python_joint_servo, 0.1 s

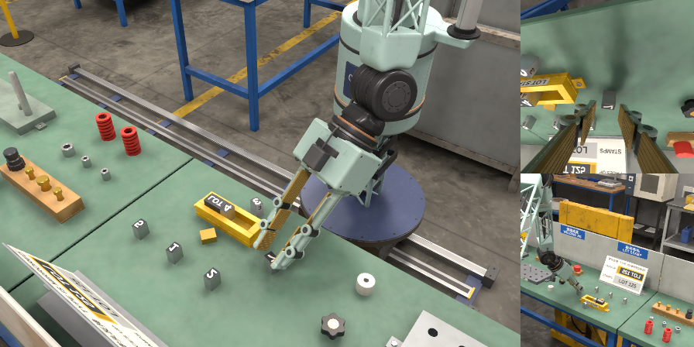R joints -25 45 118 59 -31 -21, 850 216 55, 63 -19 -75, 29 96 0, 44. Torso joints 147. Camera 1288 555 735, -57 -48 -67, -63 78 -3
arm.servo_j([-0.433, 0.792, 2.068, 1.027, -0.537, -0.368])
arm.gripper.move(0.044)
torso.move(0.147)

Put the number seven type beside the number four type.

arm.servo_j([-0.432, 0.798, 2.068, 1.016, -0.538, -0.358])
arm.gripper.move(0.037)
